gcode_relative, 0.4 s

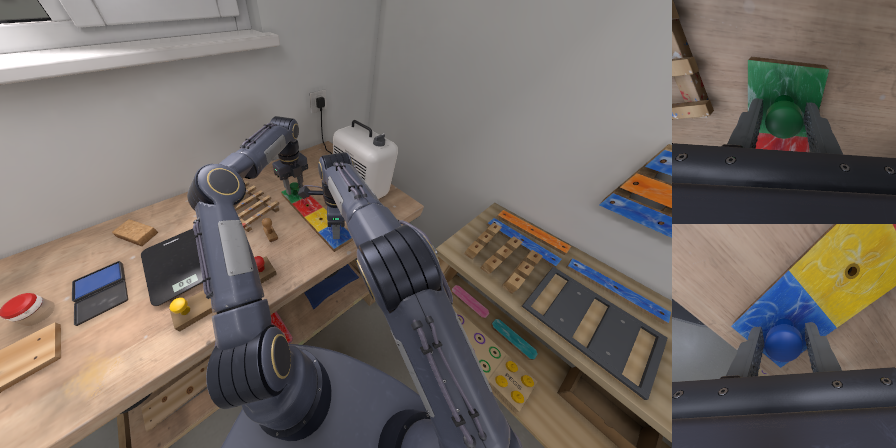R 468 214 43, 0 -1 -100, 92 40 0, 42. L 592 437 43, 0 0 -100, 88 -47 0, 42. Base. Camera 46 34 576, 62 26 -74, 39 -92 0

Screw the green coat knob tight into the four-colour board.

T1 G91 G1 X-0.2 Y0.3 Z0.3 A0.1 B-0.1 C41.9 S41.9
T2 G91 G1 X-0.2 Y-0.3 Z0.4 A0.0 B0.1 C42.0 S41.9
